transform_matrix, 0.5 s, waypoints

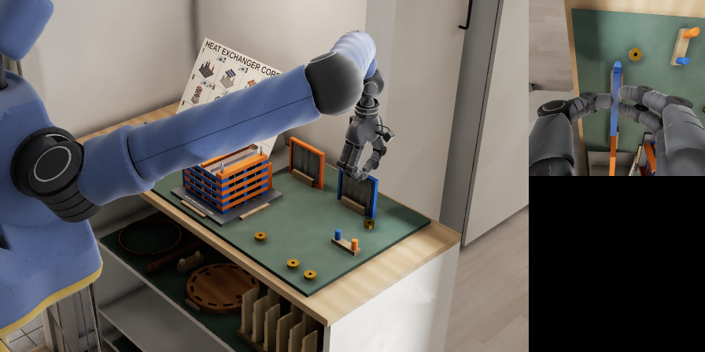R 840 -355 125, 0 0 -100, -100 0 0, 5, tips 0 -16 159, 15 11 160, -15 11 160. Camera -580 -1558 1247, 57 64 -52, 75 -67 0
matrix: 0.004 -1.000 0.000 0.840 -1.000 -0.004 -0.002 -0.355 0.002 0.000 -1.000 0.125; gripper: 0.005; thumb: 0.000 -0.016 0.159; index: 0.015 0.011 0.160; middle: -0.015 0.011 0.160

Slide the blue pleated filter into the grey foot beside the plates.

matrix: 0.077 -0.997 -0.002 0.833 -0.997 -0.077 -0.002 -0.340 0.001 0.002 -1.000 0.203; gripper: 0.000; thumb: 0.000 -0.012 0.156; index: 0.015 0.009 0.159; middle: -0.015 0.009 0.159
